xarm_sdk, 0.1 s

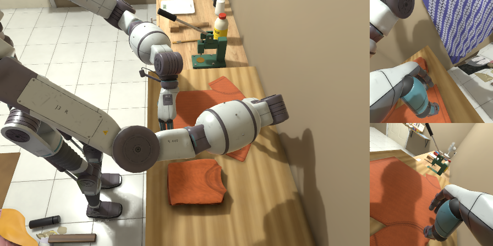R 773 -91 49, 0 0 -100, 0 100 0, 49, tips 21 23 153, 30 92 155, 6 93 155. L 458 -90 56, 1 0 -100, 0 100 0, 49, tips 22 -24 153, 30 -93 155, 6 -93 154. Base. Camera 486 -731 922, 4 60 -80, 100 -7 0
right.set_servo_cartesian([772.7, -91.2, 49.0, -179.8, -0.2, -180.0])
right.set_gripper_position(349)
right.move_thumb(21.2, 23.3, 153.3)
right.move_index(29.7, 92.1, 154.9)
right.move_middle(5.9, 92.9, 154.7)
left.set_servo_cartesian([458.4, -90.5, 55.8, -179.8, 0.3, -180.0])
left.set_gripper_position(350)
left.move_thumb(21.6, -23.7, 153.4)
left.move_index(29.7, -93.0, 154.6)
left.move_middle(6.0, -93.0, 154.3)
base.move(0.0, 0.0, 0.0)

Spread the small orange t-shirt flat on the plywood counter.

right.set_servo_cartesian([774.6, -89.4, 44.0, -179.8, -0.1, -180.0])
right.set_gripper_position(347)
right.move_thumb(21.1, 23.5, 153.3)
right.move_index(29.7, 91.9, 154.9)
right.move_middle(5.9, 92.8, 154.8)
left.set_servo_cartesian([458.9, -89.5, 50.5, -179.8, 0.3, -180.0])
left.move_thumb(21.5, -23.9, 153.4)
left.move_index(29.7, -92.9, 155.0)
left.move_middle(6.0, -93.1, 155.0)
base.move(0.2, 0.0, 0.0)
